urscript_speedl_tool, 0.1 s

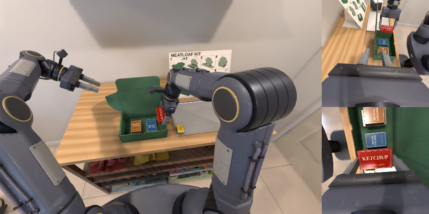R 11 507 418, -25 97 -3, -14 -1 99, 95. L -292 363 462, 82 57 10, 14 -2 -99, 35. Base. Head -8 47. Camera 623, 0 73 68, 100 0 0

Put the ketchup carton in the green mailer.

speedl(in_tool([0.152, 0.019, 0.147, 0.00, 0.00, 0.00]), a=5) # right
rq_move(42) # right
speedl(in_tool([0.000, 0.000, 0.000, 0.00, 0.00, 0.00]), a=5) # left
rq_move(174) # left
set_base([0.000, 0.000, 0.00])
set_head([0.00, 0.00])
